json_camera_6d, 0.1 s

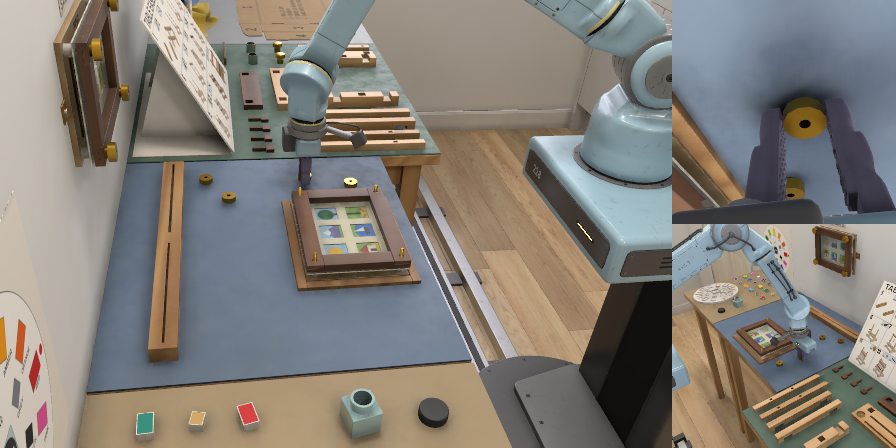R -56 -87 1225, -6 82 56, -16 -56 81, 24. Base. Camera 640, 6 -82 -56
{"arm": {"position": [-0.056, -0.087, 1.225], "rotation": [-0.985, 0.038, -0.167, -0.159, -0.565, 0.810], "gripper": 0.024}, "base": [0.000, 0.000, 0.000]}

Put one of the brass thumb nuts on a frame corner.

{"arm": {"position": [-0.047, -0.115, 1.202], "rotation": [-0.977, 0.061, -0.203, -0.202, -0.563, 0.801], "gripper": 0.017}, "base": [0.000, 0.000, 0.000]}
